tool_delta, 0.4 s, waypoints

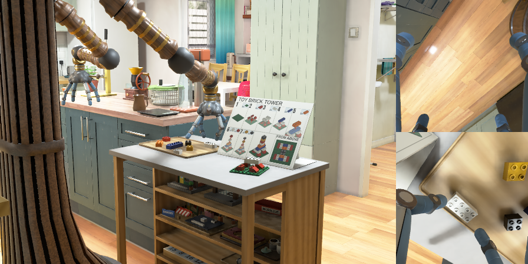R 60 466 2320, 0 100 0, -64 0 77, 74, tips 0 -47 179, 145 0 159, 0 46 179, -146 0 158. L -685 342 2753, 0 100 0, 64 0 -77, 195, tips 0 110 179, 110 0 179, 0 -110 179, -110 0 179. Base. Camera 529, 0 19 98, 100 0 0

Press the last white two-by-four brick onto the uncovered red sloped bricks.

R500500512500500500499t500500500i502500498m500500500r500500500 L500500500500500500500 B500500500
